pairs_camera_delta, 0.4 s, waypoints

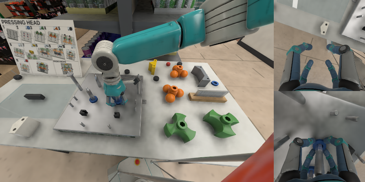R -87 42 420, 0 65 76, -57 62 -53, 33, tips 0 -23 122, 24 0 122, 0 23 123, -23 0 122. L -438 82 186, 0 64 77, 49 -67 55, 54, tips 0 34 123, 34 0 123, 0 -34 123, -34 0 123. Base. Head -25 50. Camera 1211, 0 -64 -77

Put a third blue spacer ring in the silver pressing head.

R: position x=+16 y=-88 z=-96 rotation rx=+0.1 ry=+1.2 rz=+1.4 grip=+12 thumb thumb_x=+0 thumb_y=-6 thumb_z=+1 index index_x=+6 index_y=+0 index_z=+1 middle middle_x=+0 middle_y=+6 middle_z=+0 ring ring_x=-7 ring_y=+0 ring_z=+1 | L: position x=+0 y=+0 z=+0 grip=+1 thumb thumb_x=+0 thumb_y=+0 thumb_z=+0 index index_x=+0 index_y=+0 index_z=+0 middle middle_x=+0 middle_y=+0 middle_z=+0 ring ring_x=+0 ring_y=+0 ring_z=+0 | base forward=+0 left=+0 turn_left=+0.0
